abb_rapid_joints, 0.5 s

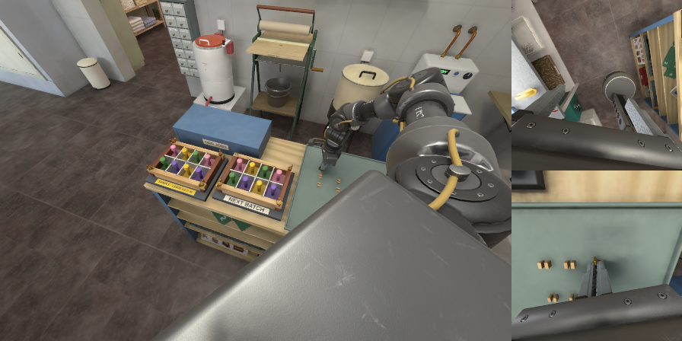R joints 75 69 -125 75 -41 6 -128, 380 -636 893, 0 0 -100, 74 -68 0, 4. L joints -15 134 20 108 -74 39 127, 415 480 1359, 0 0 -100, 0 -100 0, 110. Torso joints 919. Base. Head -36 53. Camera 110 -44 1607, 49 -36 -80, -59 -81 0
T_ROB_R: MoveAbsJ [75.1,69.3,-124.6,74.6,-41.4,6.4,-127.6], vmax, fine, tool0;
T_ROB_R: g_MoveTo 4.4;
T_ROB_L: MoveAbsJ [-15.1,133.7,19.9,108.0,-74.0,39.2,127.5], vmax, fine, tool0;
T_ROB_L: g_MoveTo 110.0;
Set_torso [919.5];
Set_base [0.0,0.0,0.0];
Set_head [-36.1,52.8];

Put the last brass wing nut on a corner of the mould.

T_ROB_R: MoveAbsJ [83.0,73.7,-123.2,81.2,-50.0,3.7,-128.5], vmax, fine, tool0;
T_ROB_R: g_MoveTo 0.0;
T_ROB_L: MoveAbsJ [-15.0,133.6,19.8,108.0,-74.1,39.2,127.4], vmax, fine, tool0;
Set_base [0.2,0.0,0.0];
